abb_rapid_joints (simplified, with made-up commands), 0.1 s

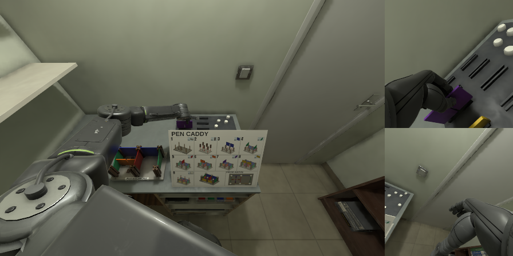R joints -22 134 45 94 111 -69 35, 526 -266 567, 0 0 -100, 100 0 0, 81, tips 13 -10 103, 18 89 104, 3 90 105, -11 90 102, -24 88 86. L joints 67 40 -93 71 39 -50 74, 643 283 80, 1 0 -100, -95 -32 -1, 0, tips 13 -33 104, 19 -45 105, 5 -45 105, -8 -34 54, -18 -33 49. Torso joints 932. Base. Head 23 49. Camera 127 30 680, 61 26 -75, 39 -92 0
T_ROB_R: MoveAbsJ [-22.0,134.3,45.3,93.5,111.3,-68.7,35.4], v10, fine, tool0;
T_ROB_R: g_MoveTo 80.6;
T_ROB_R: Set_thumb [12.6,-10.4,103.3];
T_ROB_R: Set_index [17.7,89.0,104.3];
T_ROB_R: Set_middle [3.3,89.6,105.3];
T_ROB_R: Set_ring [-10.5,89.9,102.2];
T_ROB_R: Set_little [-23.6,87.9,85.7];
T_ROB_L: MoveAbsJ [67.1,40.4,-92.8,71.1,39.3,-49.6,73.7], v10, fine, tool0;
T_ROB_L: g_MoveTo 0.0;
T_ROB_L: Set_thumb [12.9,-33.2,103.8];
T_ROB_L: Set_index [19.5,-45.5,105.3];
T_ROB_L: Set_middle [5.2,-45.0,104.9];
T_ROB_L: Set_ring [-8.3,-33.6,53.5];
T_ROB_L: Set_little [-17.6,-33.0,48.6];
Set_torso [932.4];
Set_base [0.0,0.0,0.0];
Set_head [22.9,48.7];

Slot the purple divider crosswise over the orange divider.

T_ROB_R: MoveAbsJ [-21.9,134.3,45.3,93.7,111.3,-68.7,35.5], v10, fine, tool0;
T_ROB_L: MoveAbsJ [71.0,49.9,-93.3,83.7,42.1,-50.7,68.8], v600, fine, tool0;
T_ROB_L: g_MoveTo 0.2;
T_ROB_L: Set_thumb [14.6,-44.7,99.2];
T_ROB_L: Set_index [17.9,-37.5,102.5];
T_ROB_L: Set_middle [4.4,-38.4,102.3];
T_ROB_L: Set_ring [-8.3,-33.6,51.6];
T_ROB_L: Set_little [-16.6,-33.0,46.8];
